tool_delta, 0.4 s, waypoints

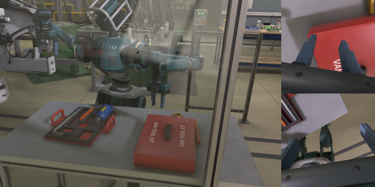R -521 298 1397, 0 100 0, -89 0 45, 110. L 99 517 1177, 1 100 1, 82 0 -58, 42. Base. Camera 641, 1 36 93, 100 -2 0

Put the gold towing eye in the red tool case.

R500500500 L615557507501500443500
